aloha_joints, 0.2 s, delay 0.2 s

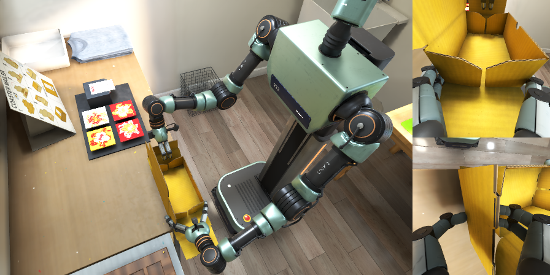R joints 26 1 81 27 -104 -82, 552 -147 65, 1 42 -91, 2 91 42, 41, tips 0 -31 129, 12 27 131, -12 27 131. L joints 31 8 43 72 -87 -17, 558 107 23, 3 -91 -42, -100 -2 -1, 126, tips 0 85 140, 12 -77 144, -12 -76 146. Torso joints 747. Base. Camera 700 421 1028, -30 -49 -82, -90 43 7
[0.534, 0.143, 0.752, 1.260, -1.523, -0.301, 1.00, 0.000, 0.085, 0.140, 0.012, -0.077, 0.144, -0.012, -0.076, 0.146, 0.447, 0.018, 1.406, 0.463, -1.814, -1.438, 0.33, 0.000, -0.031, 0.129, 0.012, 0.027, 0.131, -0.012, 0.027, 0.131, 0.747, 0.000, 0.000, 0.000]

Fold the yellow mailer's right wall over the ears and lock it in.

[0.535, 0.138, 0.743, 1.260, -1.517, -0.311, 1.00, 0.000, 0.074, 0.145, 0.012, -0.072, 0.146, -0.012, -0.061, 0.151, 0.447, 0.032, 1.393, 0.641, -1.785, -1.407, 0.30, 0.000, -0.027, 0.130, 0.012, 0.028, 0.131, -0.012, 0.027, 0.131, 0.746, 0.000, 0.000, 0.000]
